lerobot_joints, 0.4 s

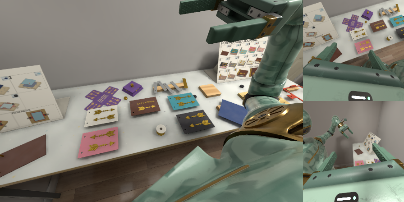R joints 25 58 46 138 -73 84 -34, 274 -245 496, 39 91 -10, 92 -38 13, 110. L joints 91 65 -45 130 -114 101 -19, 418 207 397, 51 -44 -74, -76 -63 -15, 98. Torso joints 352. Base. Head -34 47. Camera 127 -45 538, 56 -38 -73, -57 -83 0
{"right_j1.pos": 24.7, "right_j2.pos": 57.8, "right_j3.pos": 46.3, "right_j4.pos": 138.0, "right_j5.pos": -73.1, "right_j6.pos": 84.4, "right_j7.pos": -33.5, "right_grip.pos": 100, "left_j1.pos": 91.2, "left_j2.pos": 65.2, "left_j3.pos": -45.1, "left_j4.pos": 129.6, "left_j5.pos": -114.4, "left_j6.pos": 100.7, "left_j7.pos": -18.6, "left_grip.pos": 89, "t1.pos": 351.9, "forward.pos": 0.0, "left.pos": 0.0, "turn_left.pos": 0.0, "pan.pos": -34.4, "tilt.pos": 47.2}

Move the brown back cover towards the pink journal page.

{"right_j1.pos": 24.7, "right_j2.pos": 57.8, "right_j3.pos": 46.3, "right_j4.pos": 138.0, "right_j5.pos": -73.1, "right_j6.pos": 84.4, "right_j7.pos": -33.5, "right_grip.pos": 100, "left_j1.pos": 74.4, "left_j2.pos": 75.7, "left_j3.pos": -45.4, "left_j4.pos": 126.8, "left_j5.pos": -110.8, "left_j6.pos": 83.6, "left_j7.pos": -25.3, "left_grip.pos": 76, "t1.pos": 351.9, "forward.pos": 0.0, "left.pos": -0.1, "turn_left.pos": 0.0, "pan.pos": -34.4, "tilt.pos": 47.2}
